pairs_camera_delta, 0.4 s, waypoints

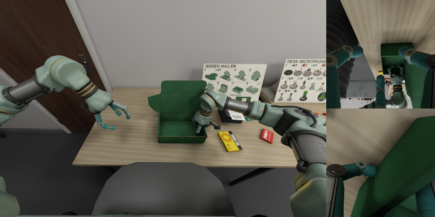R 217 124 670, 0 70 72, -100 6 -6, 7, tips 0 -15 132, 9 7 130, -7 6 131. L -190 45 475, 42 66 62, -38 -49 78, 70, tips 0 43 145, 37 -21 146, -37 -22 145. Base. Head 1 45. Camera 1375, 0 -70 -71

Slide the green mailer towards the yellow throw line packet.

R: position x=+12 y=+7 z=-7 rotation rx=-0.5 ry=-1.2 rz=-1.1 grip=+2 thumb thumb_x=+0 thumb_y=-2 thumb_z=+0 index index_x=+2 index_y=+1 index_z=+0 middle middle_x=-2 middle_y=+1 middle_z=+0 | L: position x=+0 y=+0 z=+0 grip=+1 thumb thumb_x=+0 thumb_y=+0 thumb_z=+0 index index_x=+0 index_y=+0 index_z=+0 middle middle_x=+0 middle_y=+0 middle_z=+0 | base forward=+0 left=+0 turn_left=+0.0 | head pan=-0.1 tilt=+0.0
